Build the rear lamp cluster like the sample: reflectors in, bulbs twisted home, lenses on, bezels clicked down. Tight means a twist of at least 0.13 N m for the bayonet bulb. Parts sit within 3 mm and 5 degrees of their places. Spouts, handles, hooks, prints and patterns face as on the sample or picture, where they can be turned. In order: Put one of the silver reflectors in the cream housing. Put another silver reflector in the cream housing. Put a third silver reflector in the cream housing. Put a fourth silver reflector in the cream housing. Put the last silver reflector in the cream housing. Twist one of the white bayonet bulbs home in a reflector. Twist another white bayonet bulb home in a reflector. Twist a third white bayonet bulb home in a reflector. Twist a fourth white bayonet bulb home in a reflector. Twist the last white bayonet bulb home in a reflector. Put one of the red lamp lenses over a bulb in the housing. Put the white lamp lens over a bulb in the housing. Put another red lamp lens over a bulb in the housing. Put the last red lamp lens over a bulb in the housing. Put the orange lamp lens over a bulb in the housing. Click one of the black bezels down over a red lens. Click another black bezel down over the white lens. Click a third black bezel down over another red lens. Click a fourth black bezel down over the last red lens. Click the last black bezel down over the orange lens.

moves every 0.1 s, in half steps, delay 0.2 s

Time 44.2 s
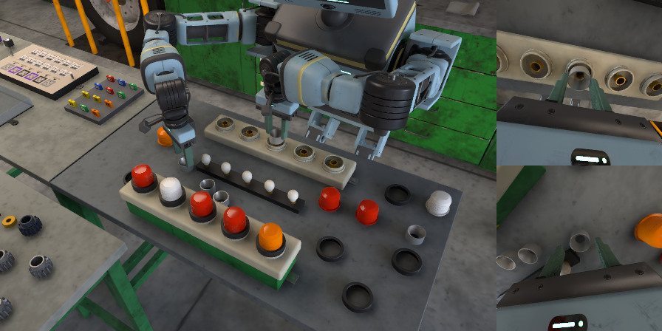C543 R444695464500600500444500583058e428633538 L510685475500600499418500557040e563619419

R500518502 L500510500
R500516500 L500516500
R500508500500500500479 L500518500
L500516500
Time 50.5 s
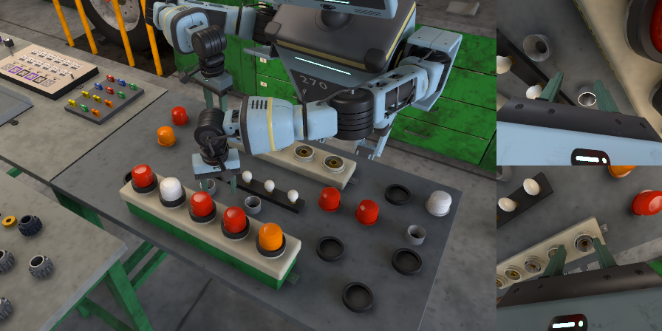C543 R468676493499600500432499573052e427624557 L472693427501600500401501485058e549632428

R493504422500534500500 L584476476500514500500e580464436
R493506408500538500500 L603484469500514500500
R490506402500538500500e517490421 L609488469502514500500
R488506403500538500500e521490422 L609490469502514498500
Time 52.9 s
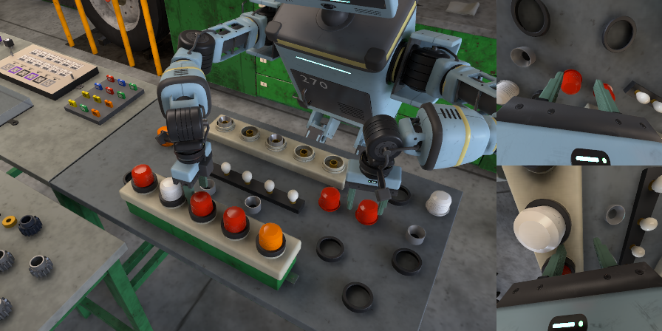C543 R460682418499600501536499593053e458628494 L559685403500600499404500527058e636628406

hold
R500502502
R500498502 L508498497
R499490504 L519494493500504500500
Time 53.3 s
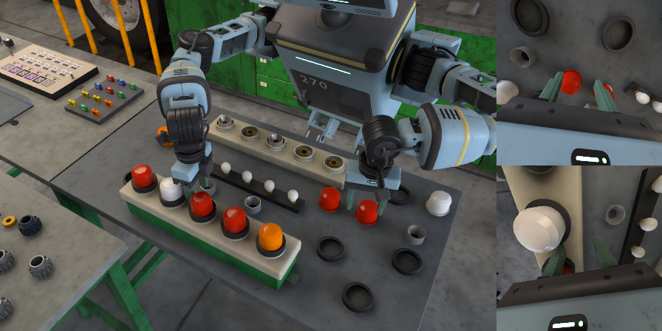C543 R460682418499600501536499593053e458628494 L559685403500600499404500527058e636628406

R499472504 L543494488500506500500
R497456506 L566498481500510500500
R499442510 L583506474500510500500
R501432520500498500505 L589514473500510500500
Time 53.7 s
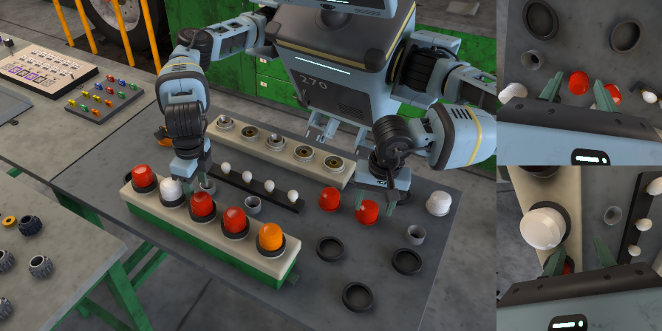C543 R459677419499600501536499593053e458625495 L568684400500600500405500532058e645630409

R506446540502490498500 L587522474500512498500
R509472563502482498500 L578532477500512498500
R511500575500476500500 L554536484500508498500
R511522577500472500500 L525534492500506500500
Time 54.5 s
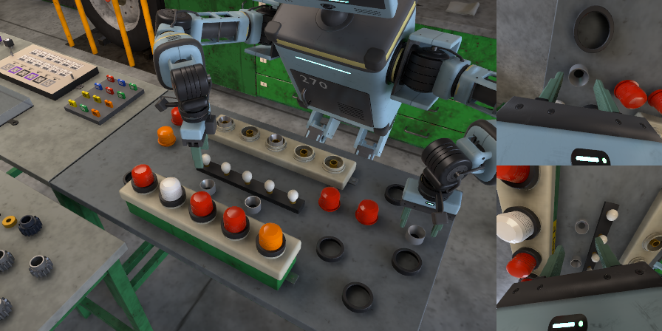C543 R462675440500600501506499600058e441622513 L590694394501600500410501543058e663638420

R500576502500468498500
R500562500500472498500
R500546500500480500500
R500530500500486500500
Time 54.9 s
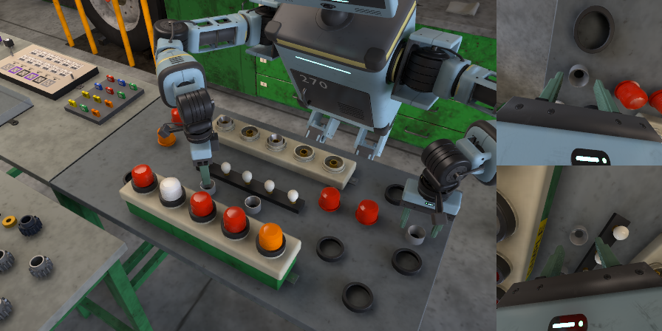C543 R462691441501600501481499598058e439630513 L590694394501600500410501543058e663638420

R500516500
R500506500500498500500
hold
hold
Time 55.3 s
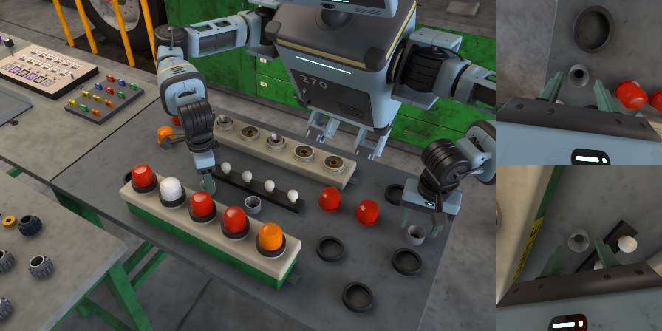C543 R462695441501600501475499597058e439632513 L590694394501600500410501543058e663638420

hold
L500506500
L502514502
L502518502
L502520502
L500516500
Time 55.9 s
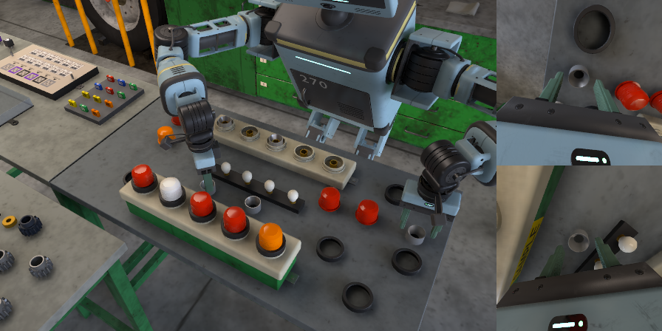C543 R462695441501600501475499597058e439632513 L590696394501600500410501543058e663639420

L500508500
hold
hold
L500500500500500500478
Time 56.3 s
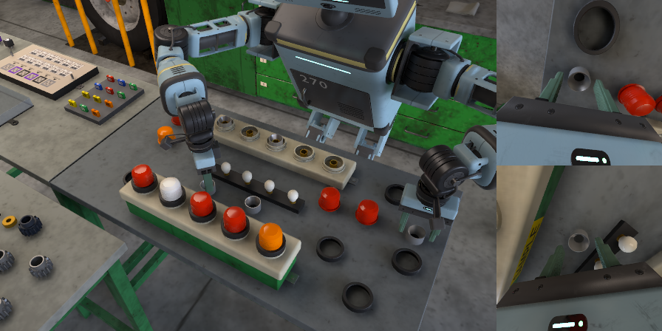C543 R462695441501600501475499597058e439632513 L590699394501600500410501543058e663639420

hold
hold
hold
hold
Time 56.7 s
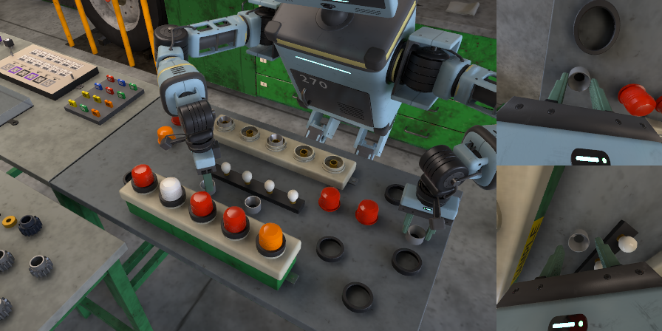C543 R462695441501600501475499597058e439632513 L590699394501600500410501543040e663639420

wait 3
L498484502
L493466507
L478448527
Re500500498 L458438548e475472483
L444444564e460464475
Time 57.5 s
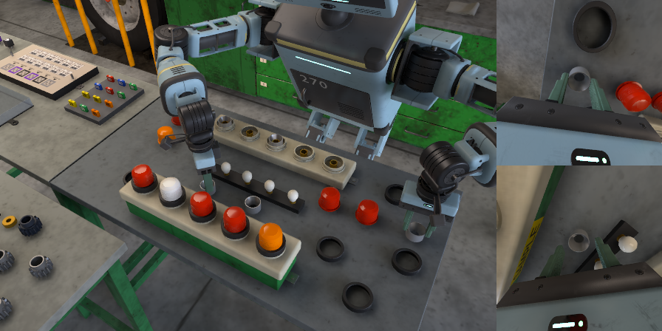C543 R462695441501600501475499597058e439632513 L589694395500600500410501543040e662638419

L438458573
L432470578
L430474580
L430480580e421464469
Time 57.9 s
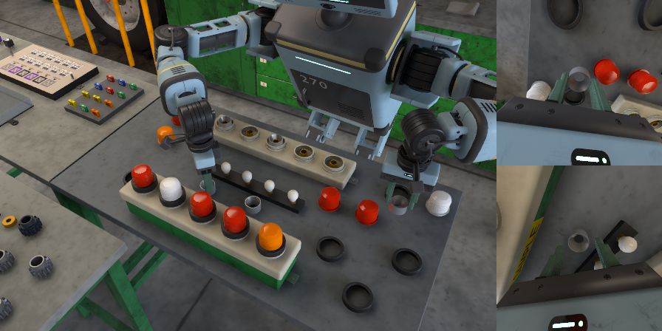C543 R462695441501600501475499597058e439632513 L576682410501600499410501543040e651631413

L430484580e412456474
L429488583
L431492582
L428496581
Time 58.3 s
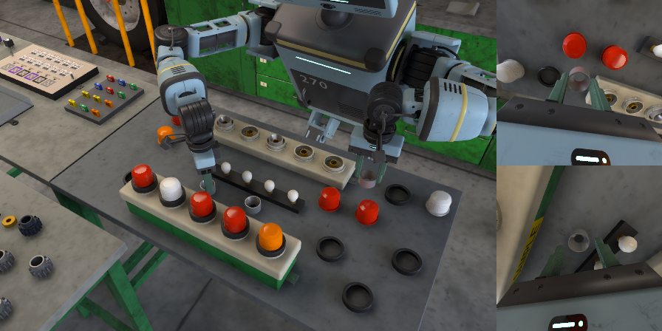C543 R462695441501600501475499597058e439633513 L561678427501600499410501543040e632622406

L428498581
L428502581e382470508
L428508581e381476517
L432518578e384488522
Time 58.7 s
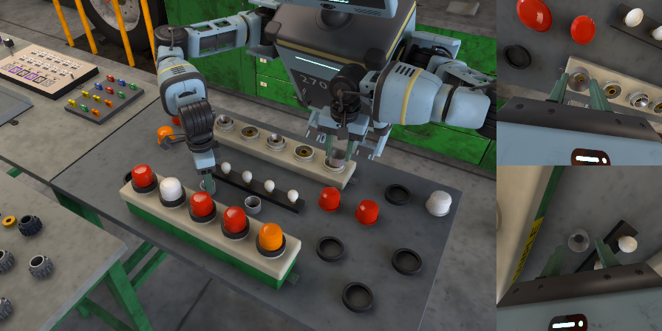C543 R462695441501600501475499597058e439632513 L545677445500600499410501543040e606615405

L439526569e398496524
L460532544
L482532519
L497520505
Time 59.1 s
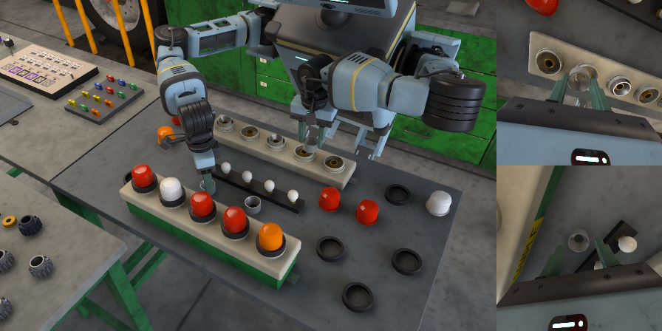C543 R462695441501600501475499597058e439633513 L530682461500600499410501543040e585614410

hold
hold
hold
hold
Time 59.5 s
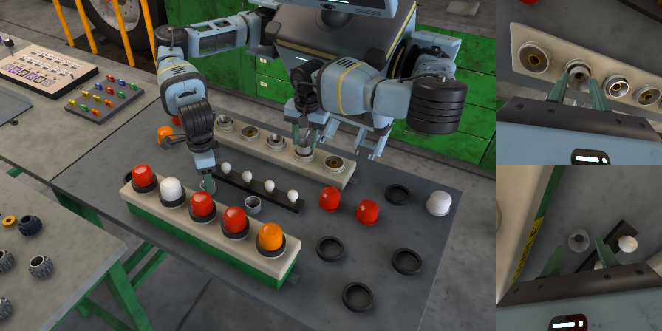C543 R462695441501600501475499597058e439632513 L529685463500600499410500543040e583616410

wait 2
R500506500 L500504500
R500512498 L502508500
R500518498 L502512500
R500518500 L500512500
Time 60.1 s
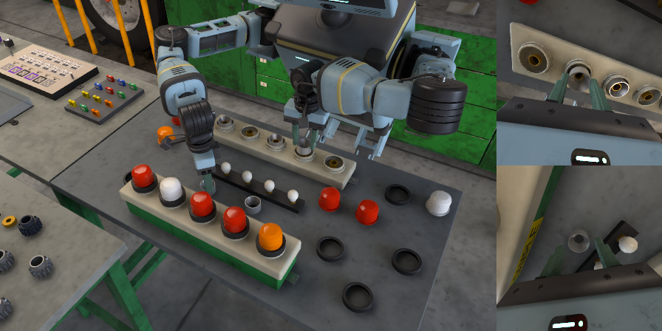C543 R462696441501600501475499597058e439633513 L529686463500600499410500543040e583616410

R500512500 L500514500
R500506500500500500479 L500516500
R500504500 L500516500
L500512500
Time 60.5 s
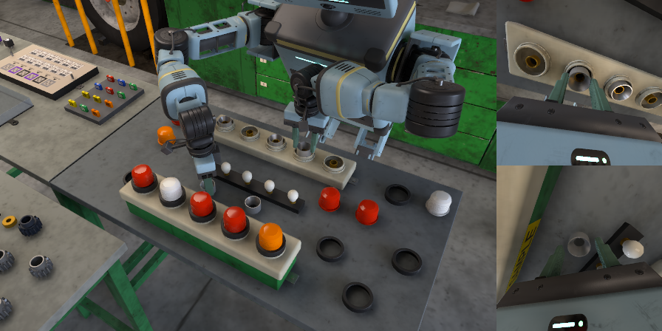C543 R462699441501600501475499597050e439635513 L529689463500600499410500543040e583618409

L500506500
hold
hold
R500484500500496500500 L500504500500500500512
R503464504500490500500 L500500500
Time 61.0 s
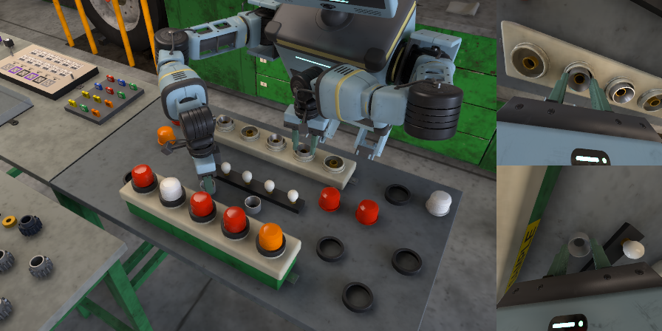C543 R462699441501600501475499597040e439635513 L529690463500600499410500543040e582619409

R510438515498486500500 L500488498
R519422532500482500500 L499472494
R531420550500480500500e489450536 L497454478
R542434567500480500500 L494444456
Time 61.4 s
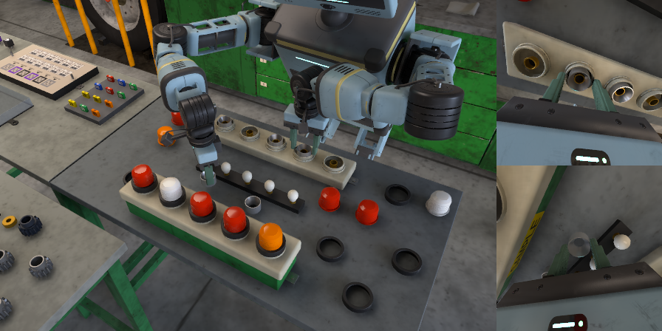C543 R464687444500600501465499594040e438629516 L529688462500600499410500543052e583617409

R550452580502482500500 L493450432
R552470586502482500500 L489462419
R555482587500482500500 L488474415
R557492591502480500500e488486542 L489482419e529500494
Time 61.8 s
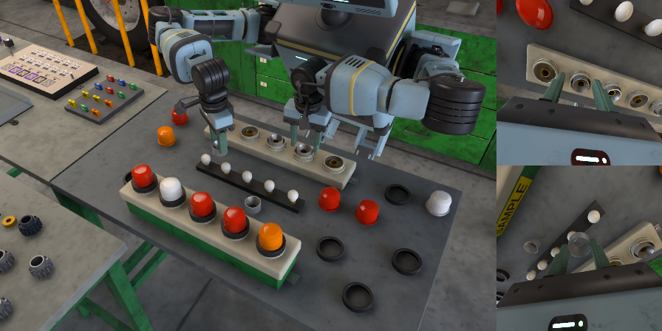C543 R474676460500600500452500588040e434622526 L528677449500600500410500543052e593615407

R557502593502480500500e489492536 L491490439
R555512589502482500500e490498530 L494496460
R549532578502482498500e491510519 L498500482
R539546563502482498500e493518509
